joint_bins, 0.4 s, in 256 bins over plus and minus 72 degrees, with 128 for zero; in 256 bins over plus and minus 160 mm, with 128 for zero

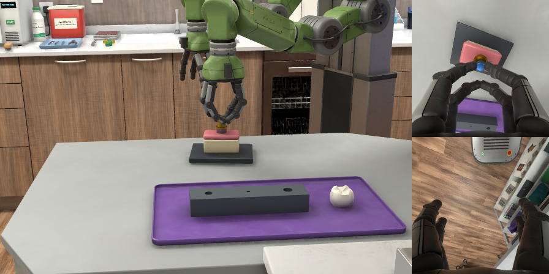R joints -9 -59 95 77 119 149 39, 357 -152 108, 0 0 -100, 0 100 0, 126, tips 18 -74 147, 18 74 147, -18 74 147, -18 -74 147. L joints 6 -18 81 50 61 -149 41, 486 239 104, -1 0 -100, -97 24 1, 9, tips 19 12 147, 18 -13 146, -18 -5 143, -18 6 143. Torso joints 770. Base. Camera 1073 1292 449, -43 -85 -31, -89 46 -1

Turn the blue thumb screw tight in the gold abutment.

128 127 129 128 127 129 127 255 128 128 128 128 128 128 128 128 128 128 128 128 125 134 124 127 130 126 43 0 128 128 128 128 128 128 128 128 128 128 128 128 126 128 128 128
